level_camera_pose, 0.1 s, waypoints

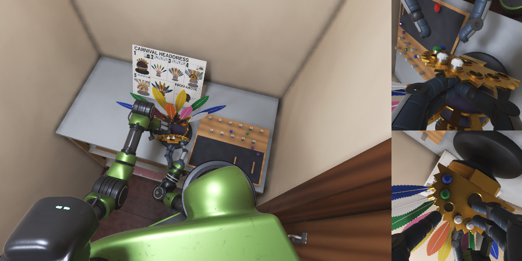R -91 1074 410, -1 17 99, -81 57 -10, 42, tips 0 -30 146, 12 29 146, -12 29 147. L -141 1056 481, 57 82 3, -81 57 -8, 0, tips 0 6 141, 12 -2 146, -12 -3 147. Base. Camera 2022, 0 91 42, 100 0 0
R477768353499517599419557490042t500500500i500500500m500500500 L465764370557582503419557492000t500500500i500500500m500500500 B500500500

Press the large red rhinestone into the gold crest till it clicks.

R494777352507559581410538480042i500501500 L465764370557582503418557493000t500492495i500507496m500509495
